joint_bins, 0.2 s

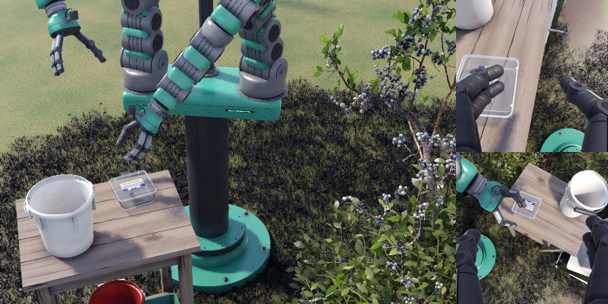R joints 18 -2 16 26 3 21 10, 501 -273 364, 45 46 -77, 82 -56 14, 126, tips 0 -75 146, 12 74 147, -12 74 147. L joints -32 7 18 32 6 -3 36, 551 -157 110, 40 -58 -71, -82 -57 0, 70, tips 0 44 146, 12 -43 147, -12 -43 147. Camera 1993 322 1149, -81 -10 -58, -12 99 0

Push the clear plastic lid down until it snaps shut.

128 128 128 128 128 128 128 255 128 128 128 128 128 128 128 128 128 133 124 125 129 132 131 130 141 128 128 128 128 128 128 128 128 128
